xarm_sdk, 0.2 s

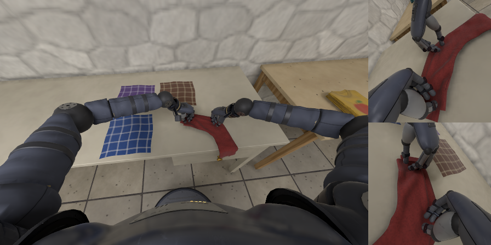R 500 -222 819, -9 -5 -99, 87 48 -11, 8, tips 15 35 125, 21 59 125, 4 59 125, -12 59 122, -28 61 110. L 538 -61 818, 0 0 -100, -34 94 0, 8, tips 15 -35 124, 22 -58 125, 4 -58 125, -12 -59 122, -28 -61 109. Base. Head -5 55. Camera 121 -6 1393, 57 -5 -82, -9 -100 0
right.set_servo_cartesian([500.4, -221.8, 818.6, -174.0, -0.1, 118.9])
right.set_gripper_position(74)
right.move_thumb(15.2, 35.3, 124.5)
right.move_index(20.9, 58.6, 125.2)
right.move_middle(3.9, 58.6, 125.1)
right.move_ring(-12.4, 59.0, 121.9)
right.move_little(-27.7, 60.8, 109.6)
left.set_servo_cartesian([538.5, -61.0, 818.1, -179.8, 0.0, -160.4])
left.set_gripper_position(73)
left.move_thumb(15.5, -35.1, 124.5)
left.move_index(21.7, -58.2, 125.4)
left.move_middle(3.8, -58.4, 125.3)
left.move_ring(-12.3, -58.7, 121.6)
left.move_little(-27.8, -61.1, 109.2)
base.move(0.0, 0.0, 0.0)
head.move(-5.0, 55.0)

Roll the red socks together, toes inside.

right.set_servo_cartesian([506.7, -220.4, 817.5, -173.9, -0.1, 118.8])
right.set_gripper_position(89)
right.move_thumb(15.2, 35.2, 124.8)
right.move_index(20.9, 60.6, 126.2)
right.move_middle(3.9, 58.7, 125.4)
right.move_ring(-12.3, 59.1, 121.9)
right.move_little(-27.6, 60.9, 109.5)
left.set_servo_cartesian([544.7, -59.6, 816.9, -179.9, 0.0, -160.3])
left.set_gripper_position(79)
left.move_thumb(14.9, -35.0, 124.3)
left.move_index(21.4, -59.0, 125.7)
left.move_middle(4.3, -58.3, 125.6)
left.move_little(-27.8, -61.1, 109.3)
